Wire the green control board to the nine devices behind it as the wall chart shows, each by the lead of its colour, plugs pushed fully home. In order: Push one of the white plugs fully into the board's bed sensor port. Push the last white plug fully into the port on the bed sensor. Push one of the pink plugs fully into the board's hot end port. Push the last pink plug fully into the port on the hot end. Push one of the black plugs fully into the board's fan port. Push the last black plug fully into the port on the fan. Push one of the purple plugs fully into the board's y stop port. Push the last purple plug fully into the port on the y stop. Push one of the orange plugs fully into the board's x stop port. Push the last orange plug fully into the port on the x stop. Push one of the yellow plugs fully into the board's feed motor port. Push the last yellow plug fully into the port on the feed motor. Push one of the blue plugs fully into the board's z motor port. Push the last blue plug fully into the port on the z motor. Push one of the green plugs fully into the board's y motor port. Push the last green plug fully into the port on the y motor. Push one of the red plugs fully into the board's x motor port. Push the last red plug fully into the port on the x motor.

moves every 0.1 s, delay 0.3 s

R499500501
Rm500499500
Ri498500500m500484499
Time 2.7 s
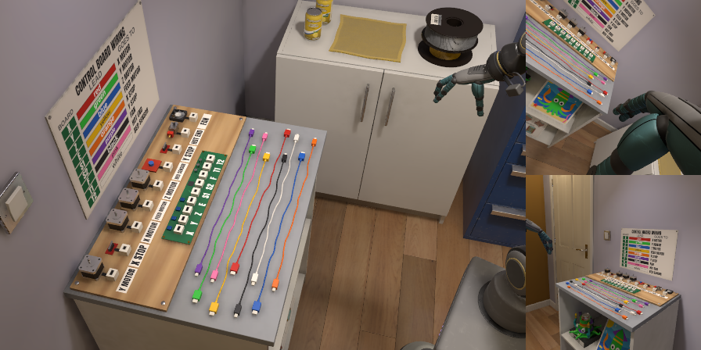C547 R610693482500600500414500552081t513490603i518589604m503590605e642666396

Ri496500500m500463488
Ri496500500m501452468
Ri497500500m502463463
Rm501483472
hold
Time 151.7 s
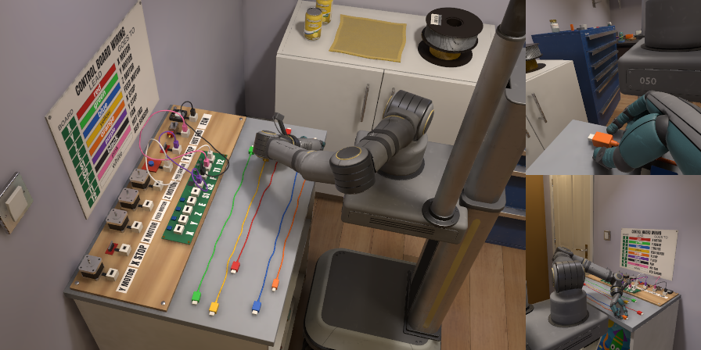C547 R537771532519564574597500475012t514522605i513557605m505536562e548711449

Rt499505500i500496500
Rt499505500i500495500
Rt499505500i500495500
R499502501500500500500t499506500i500494500
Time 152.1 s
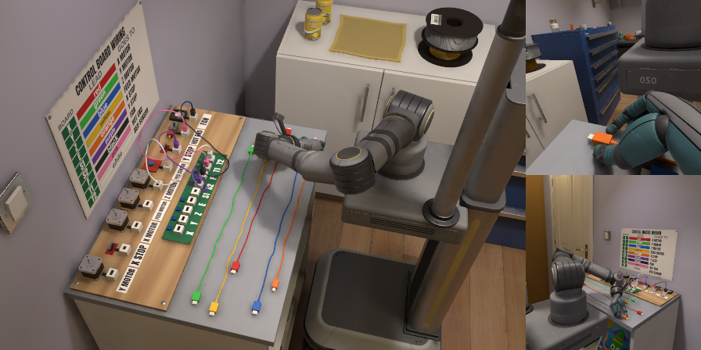C547 R537771532519564574597500475006t514526605i513554605m505536562e548711449

Rt499502499i500498499
R499502502t499505498i500494498m500500499
Rt499509496i501490496m500500497
Rt500512496i502488496
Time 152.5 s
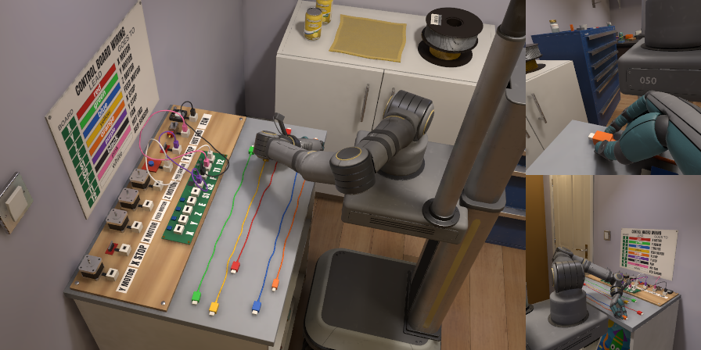C547 R537771532519564575597500475002t514529605i513552606m505536562e548711449

Rt500511496m500500497
Rm500500497
hold
Rm500500497
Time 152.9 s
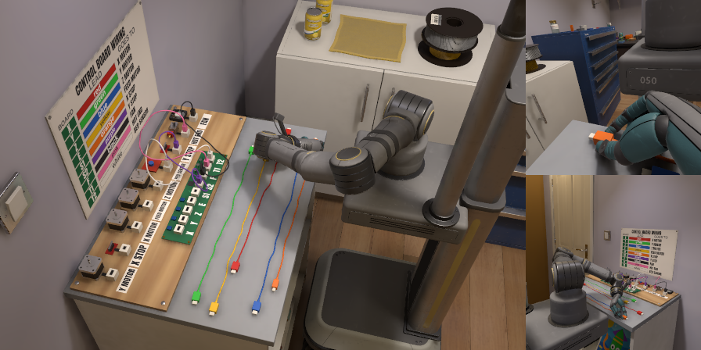C547 R537772532519564575597500475001t514531604i514551605m505537559e548711449

hold
hold
R498485500499501501500m500500498
R495470498497503503500
R490458495495507508500t500508498i500490497m500500498
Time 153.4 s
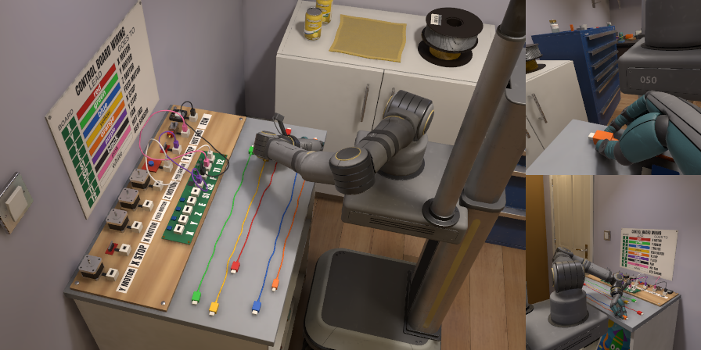C547 R537772532519564575597500475001t514531604i514551605m505537556e548711449

R486455493492510512500t500505499i500493498m500501499
R482455491490513515500t501506498
R479457489489514517500t501508497i501492497
R477458488489515517500t501510497i501491497
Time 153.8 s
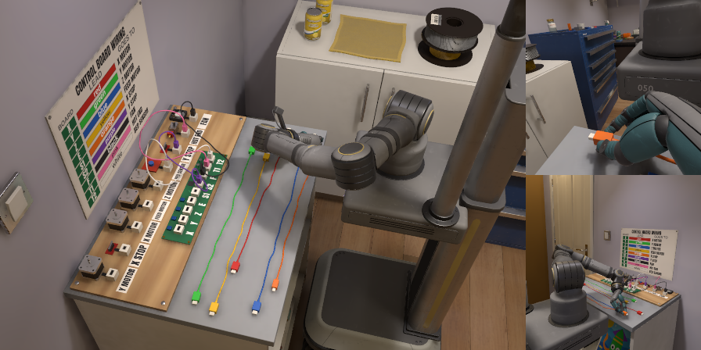C547 R535763531519567572596504471001t513530604i513551605m506537554e549703450

R475460487489515517500t501510497i502490497m500500499
R472463486489515517500t501511497i502489497
R470467484489515517500
R467473482489515518500
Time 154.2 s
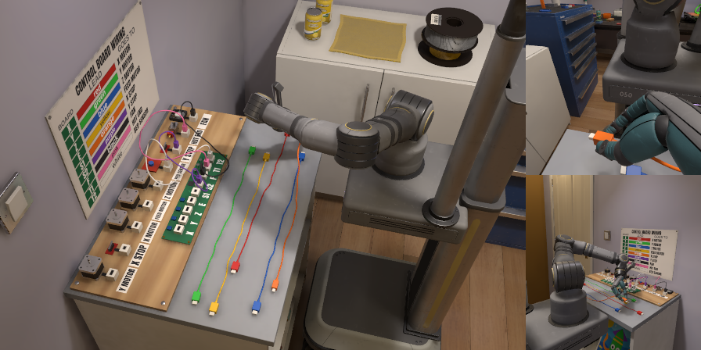C547 R528750527516578561588517456002t514530604i513551605m506538554e549691454

R464479480489515518500e496485514
R462486478489515518500
R461492477489515517500
R460496477488515518500e498485516
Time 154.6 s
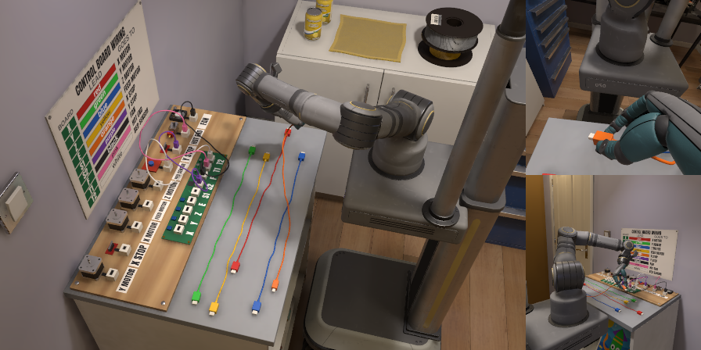C547 R517740520508587548574527438001t514530605i513551606m506537553e549684459

R460498476488515518500e500483517
R459499476488515518500e501485515
R460500476488515518500
R459500476489516518500
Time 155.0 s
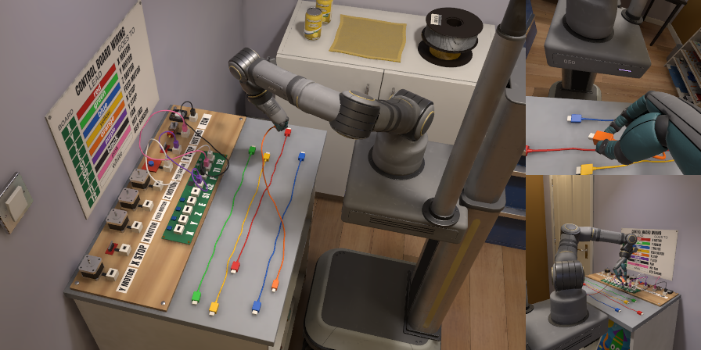C547 R506738513499592538559531426001t514530605i513551606m506537553e547680464

R460500475489515518500
R460500475489515519500
R460501476488515519500
R460501476488515519500
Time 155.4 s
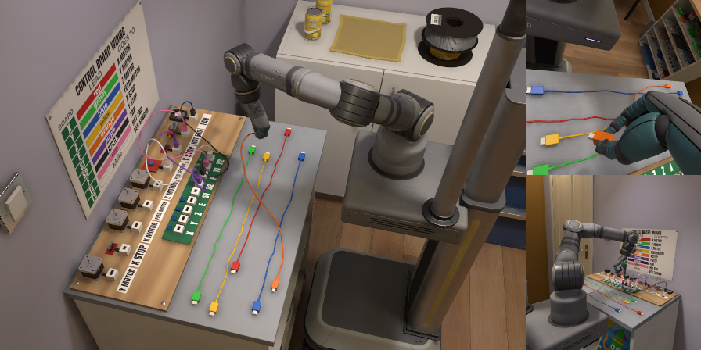C547 R493738505487595528540531414001t514530605i513551606m506537553e548678467

R460501476488516518500
R460501475489516518500
R460501475489516518500
R460503475489515519500
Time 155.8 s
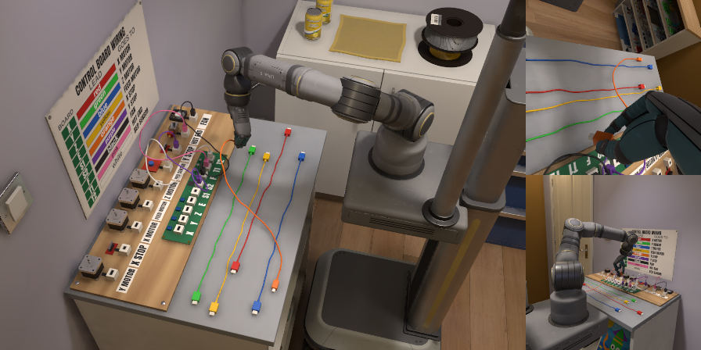C547 R478738497470593519517525405001t514530605i513551606m506537553e548676467

R461506475489515519500e501504493
R464515477489515519500e500507491
R469525480489515518500e498510490
R478538486490514516500e496513491
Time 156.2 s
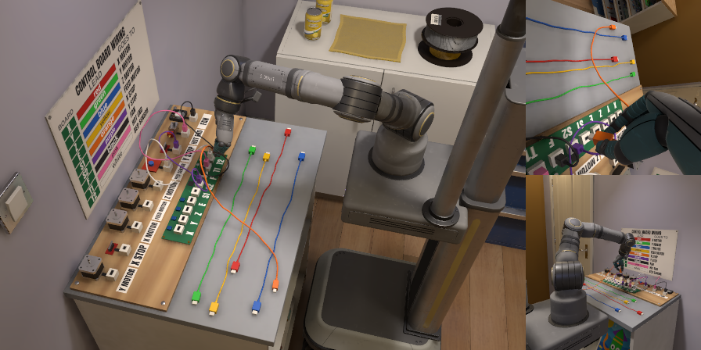C547 R467738489457589515499516401001t514530605i513551606m506537553e549676466

R486547492491512514500e493516492
R494549497
R498545500497505505500
R500532501
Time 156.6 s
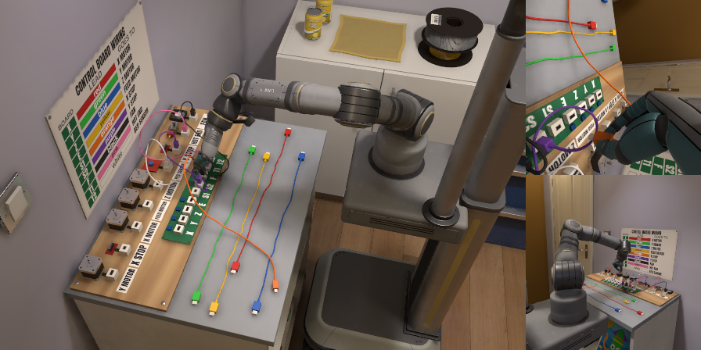C547 R457745483443581513482503402001t514530605i513551606m506537553e548680464

Rt500508497i501491497
Rt499505498i500494498m500500501
Rm500500502
Rm500500503
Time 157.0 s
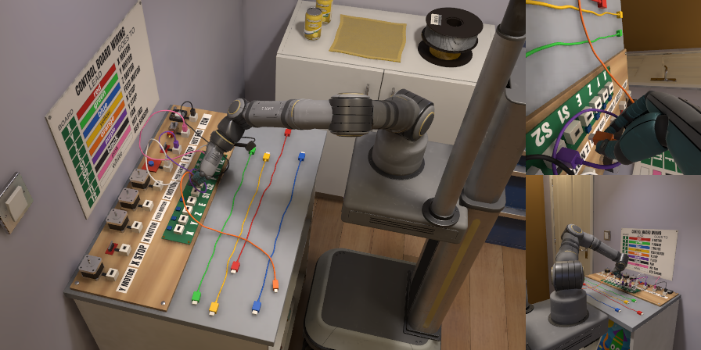C547 R455758482439578513477498403001t514530605i513551606m506537553e545684463

hold
hold
R501502501
R502504501499500501500
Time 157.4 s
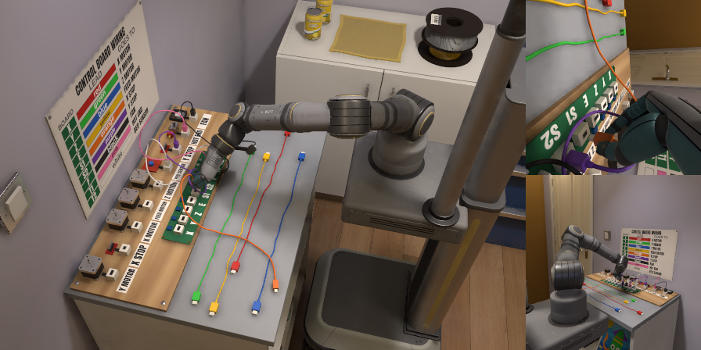C547 R455759482439578513477498403002t512530604i513551605m506537555e545685463

R502504501
hold
R501501500
hold
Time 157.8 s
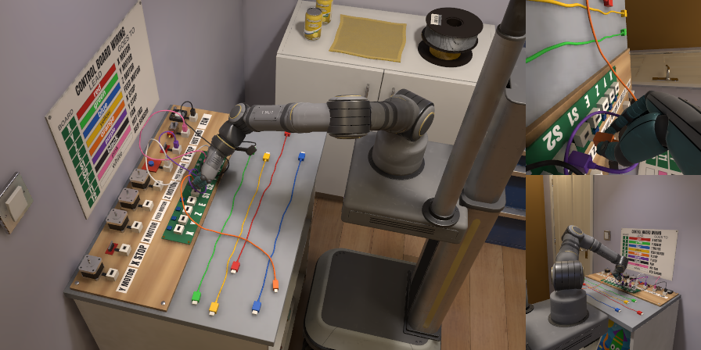C547 R456760482439578513477497403002t512530604i513551605m506537555e544685463

hold
hold
R500499501498501500500
R500500501496501501500t501507498
R500501501495502501500i501493498
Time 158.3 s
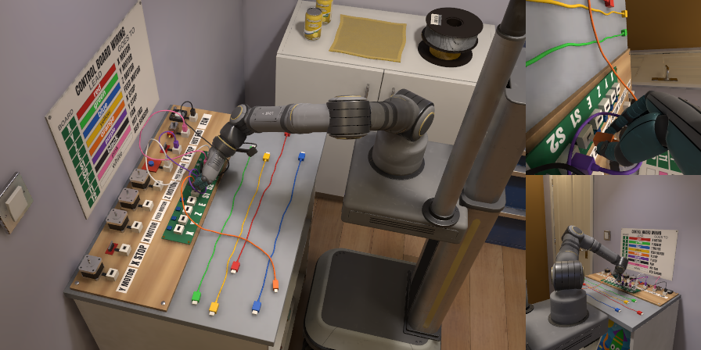C547 R456760482438578512477497403002t512530604i513551605m506537556e545685463

R500503501496503501500
R500503500496507501500
R500503500497509501500
R501503501497502501500
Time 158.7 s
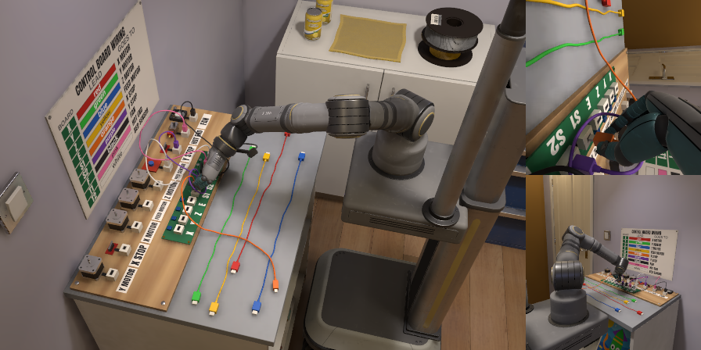C547 R456760482438578510475493403002t513530604i513551605m506537556e544685464

R501503503498493501500t501508498i501492498
R500503503498493501500t501509497i501491497m500500499
R499502502498498500500t502510497i502490497m500500498e496505501
R500502501498502500500t502511497i502488496
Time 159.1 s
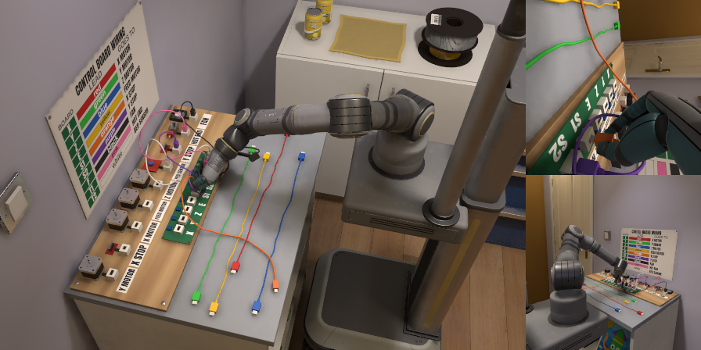C547 R456761482437577509473489404002t512530604i513551606m506537555e544685464

R500502501t502512496i502487496m500500498
Rt502513496
hold
hold
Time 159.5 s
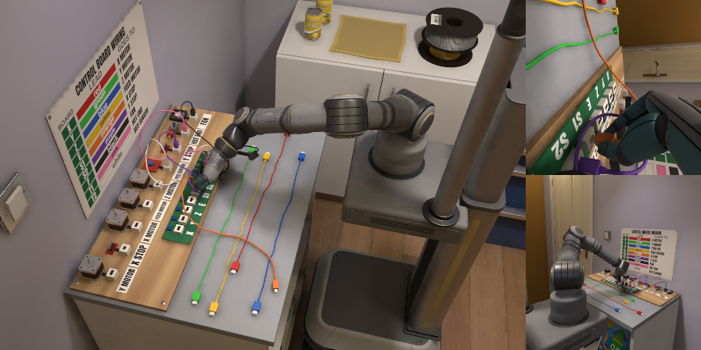C547 R456761482437577508473487405001t511531604i513551606m506537553e543686464

R500502501498505500500t503513495i502485494
R500503502497509500500t503514495i503484494
R500504502496510500500
R500504502496508500500
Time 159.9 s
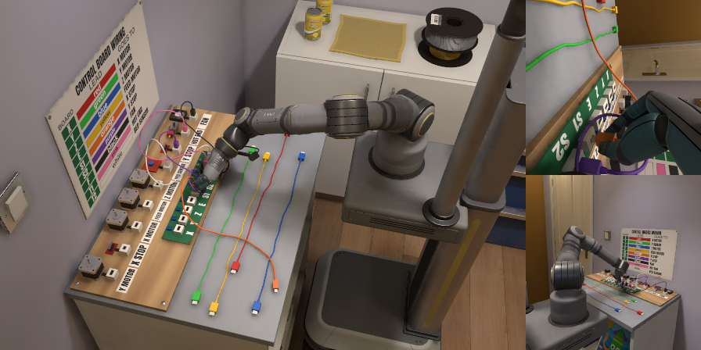C547 R456761482437577508472487405000t511531604i513551606m506537553e543686464

R500504502497503501500
R500504503497499501500
R500504503498497500500
hold
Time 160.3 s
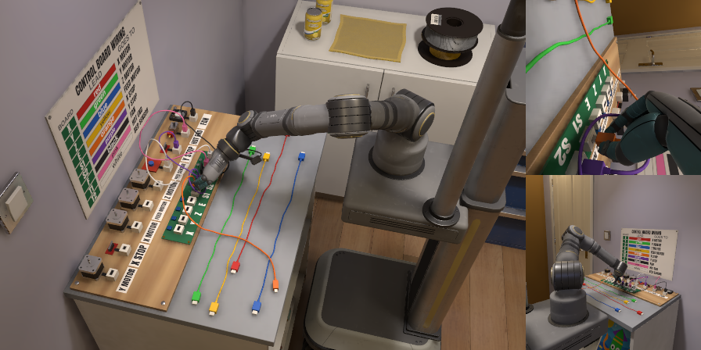C547 R456762482437577510464482408000t510531604i513551606m506537553e544685463

R499504502
hold
hold
R499504501501502500500
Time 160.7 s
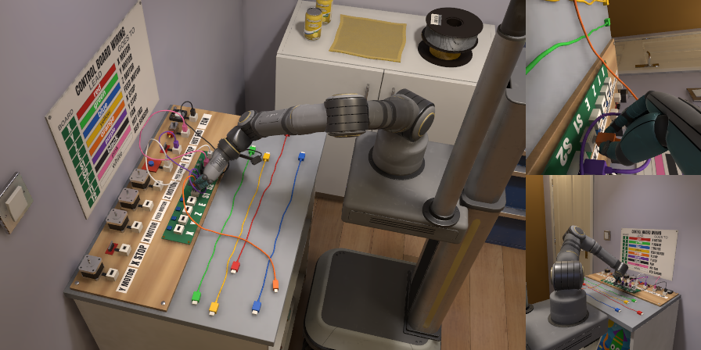C547 R457762482436577507466480408000t510532604i513551606m506537553e543685464

R499505501501504500500
R499505501500505499500
hold
R499505502499500499500
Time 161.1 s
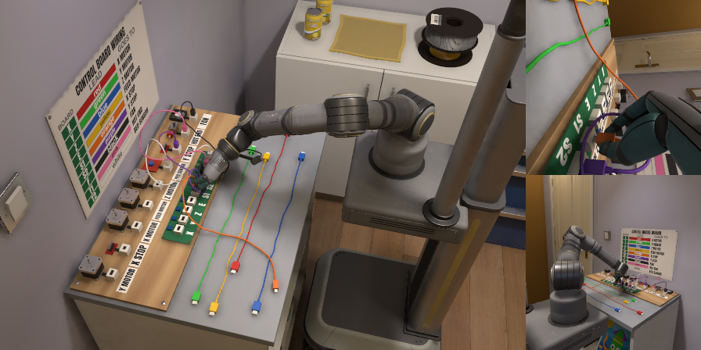C547 R456762482436577508465481408000t510532604i513551606m506537553e544685464

R499505503500497500500
R500505503500496500500
hold
hold
